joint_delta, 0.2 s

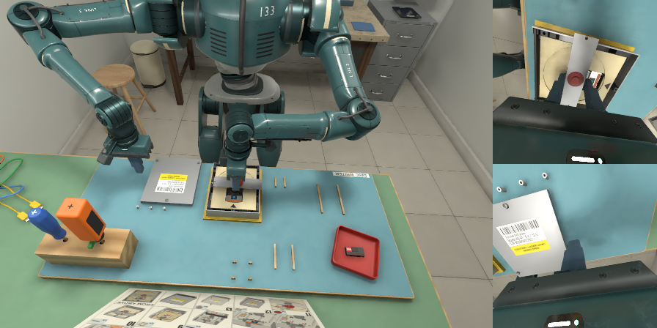R joints 97 67 -120 121 -101 68 -125, 365 -291 63, 1 0 -100, 0 -100 0, 0. L joints 67 17 -81 100 -111 94 -10, 401 5 76, 1 -1 -100, 100 0 1, 35. Torso joints 404. Base. Camera 827 26 662, -64 1 -77, -4 100 4

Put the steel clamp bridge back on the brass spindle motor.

R500500500500500500500501 L500492498494499499501466 B500500500
